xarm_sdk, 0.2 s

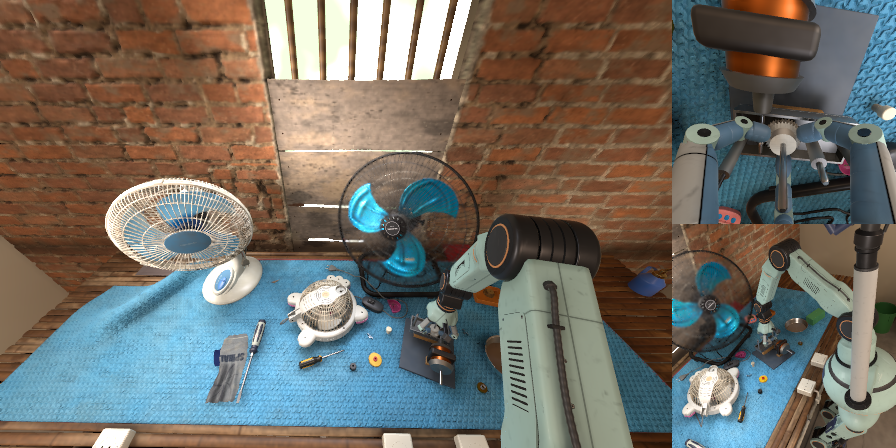R 470 -132 787, -1 0 -100, 68 73 0, 32, tips 0 -24 132, 20 12 132, -21 11 132. Base. Camera 57 211 1569, 80 1 -60, 1 -100 0
arm.set_servo_cartesian([470.2, -131.5, 787.2, -179.8, -0.3, 137.1])
arm.set_gripper_position(189)
arm.move_thumb(0.0, -24.4, 132.1)
arm.move_index(20.5, 11.6, 132.1)
arm.move_middle(-20.6, 11.1, 132.2)
base.move(0.0, 0.0, 0.0)

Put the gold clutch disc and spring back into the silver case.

arm.set_servo_cartesian([470.2, -131.5, 788.2, -179.8, -0.3, 137.1])
arm.set_gripper_position(194)
arm.move_thumb(0.0, -24.5, 132.4)
arm.move_index(20.8, 11.6, 132.0)
arm.move_middle(-21.0, 12.5, 132.5)
